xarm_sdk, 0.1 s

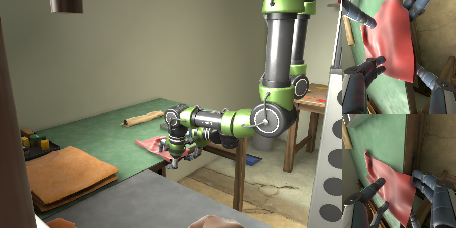R 456 2 2, 71 -6 -70, -70 6 -71, 58, tips 0 -38 145, 12 37 146, -12 37 147. L 480 101 2, 57 -41 -71, -58 41 -70, 57, tips 0 38 145, 12 -37 146, -12 -37 147. Base. Camera -74 1053 534, 46 -83 -30, -87 -48 -1
right.set_servo_cartesian([456.4, 2.1, 1.7, -134.7, -0.3, -95.0])
right.set_gripper_position(389)
right.move_thumb(0.0, -38.2, 145.5)
right.move_index(11.5, 36.6, 146.5)
right.move_middle(-11.5, 36.6, 146.6)
left.set_servo_cartesian([480.3, 101.3, 1.8, -135.4, -0.3, -125.3])
left.set_gripper_position(386)
left.move_thumb(0.0, 37.8, 145.3)
left.move_index(11.5, -36.5, 146.5)
left.move_middle(-11.5, -36.6, 146.5)
base.move(0.0, 0.0, 0.0)

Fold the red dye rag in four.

right.set_servo_cartesian([455.8, 1.9, 13.2, -134.7, -0.3, -95.0])
right.move_index(11.5, 36.9, 146.5)
left.set_servo_cartesian([479.6, 101.1, 13.2, -135.4, -0.3, -125.3])
left.set_gripper_position(389)
left.move_thumb(0.0, 38.1, 145.4)
left.move_index(11.5, -36.9, 146.5)
left.move_middle(-11.5, -36.8, 146.6)
base.move(0.1, 0.0, 0.0)
